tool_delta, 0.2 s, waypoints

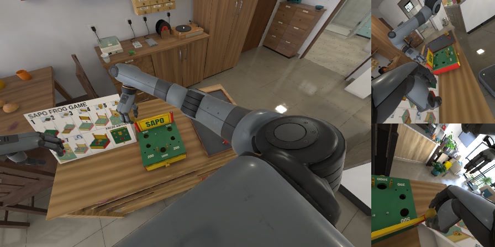R -272 541 422, -1 100 0, -43 0 -90, 21, tips 18 27 123, 25 65 124, 6 63 125, -14 43 57. L -468 440 176, 1 100 -1, -73 0 -68, 35, tips 17 -21 123, 26 -72 125, 6 -73 124, -15 -73 121. Base. Head -33 54. Camera 1597, 0 81 59, 100 0 0

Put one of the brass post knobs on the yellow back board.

R500499499500500510485t502517496i499491498m500492497r500500500 L500500500t500500500i500500500m500500500r500500500 B500500500 E500500
